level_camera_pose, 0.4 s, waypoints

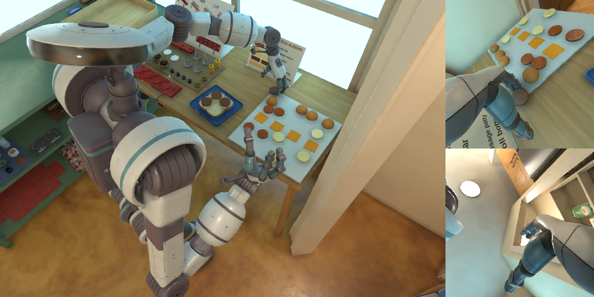R 73 689 471, -3 -91 42, 44 -39 -81, 119, tips 21 -14 152, 30 130 154, 6 130 154. L 204 1108 1139, -15 97 18, -62 -23 75, 110, tips 21 7 153, 34 -123 155, 9 -124 154. Base. Camera 1998, -4 83 55, 100 5 0
R518672368497409542544461419119t500500500i500500500m500500500 L551777535485597518438477575110t500500500i500500500m500500500 B500500500

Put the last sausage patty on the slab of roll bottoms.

L552776533485597517438477575106t500497501i500502500m500502500
